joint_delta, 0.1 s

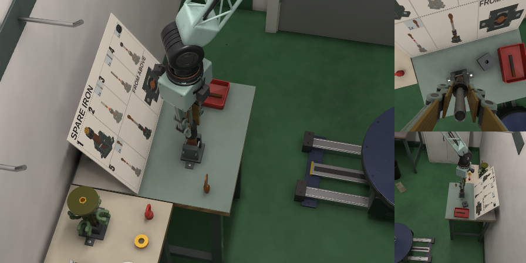R joints -28 55 93 0 32 50, 779 390 165, 0 0 -100, -38 -93 0, 34. Torso joints 239. Camera 502 1275 1675, 14 -49 -86, -98 -21 -4

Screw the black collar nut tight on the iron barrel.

R500501499501500705490
